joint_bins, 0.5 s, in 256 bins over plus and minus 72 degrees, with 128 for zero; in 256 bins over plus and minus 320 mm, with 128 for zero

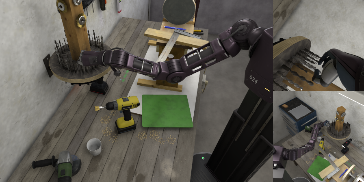R joints 44 22 7 74 -34 -58 -40, 609 -519 1284, -4 -95 -30, 100 -4 -1, 7, tips 14 25 90, 15 54 92, 6 36 62, -8 34 54, -18 33 49. Torso joints 921. Camera 784 274 1875, -33 -61 -72, -88 48 0

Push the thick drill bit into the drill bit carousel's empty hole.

129 122 125 136 124 119 126 23 128 128 128 128 128 128 128 128 128 128 128 128 128 128 128 128
